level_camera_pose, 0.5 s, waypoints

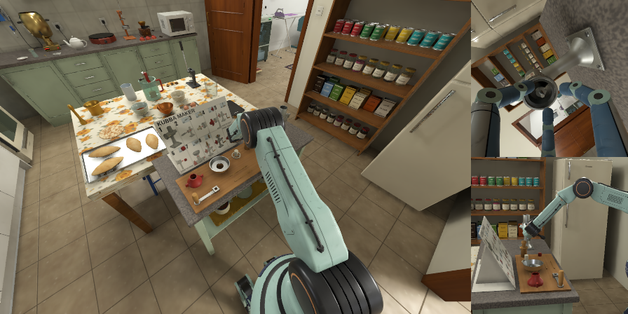R 186 591 758, 75 30 59, -65 47 59, 43, tips 0 -33 146, 22 12 147, -28 13 146. Base. Camera 731, 0 75 67, 100 0 0
R546648439575530559435547559043t500500500i500500500m500500500 B500500500

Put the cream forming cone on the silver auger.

R521642424545576547414521547036t500507500i501500500m506500501
